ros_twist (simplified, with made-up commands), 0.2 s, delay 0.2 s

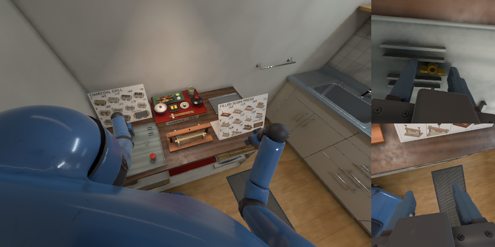R 549 -179 1104, 36 3 -93, 62 -76 21, 64. L 384 655 851, 0 0 -100, 58 -82 0, 54. Base. Head 24 54. Camera 97 30 1716, 54 24 -81, 41 -91 0

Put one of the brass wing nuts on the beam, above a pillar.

right_twist: {linear: {x: 0.000, y: 0.000, z: 0.000}, angular: {x: 0.00, y: 0.00, z: 0.00}}
right_gripper: {position: 0.064}
left_twist: {linear: {x: 0.001, y: 0.002, z: -0.002}, angular: {x: 0.00, y: 0.00, z: 0.00}}
left_gripper: {position: 0.002}
cmd_vel: {linear: {x: 0.000, y: 0.000}, angular: {z: 0.00}}
head: {pan: 0.00, tilt: 0.00}
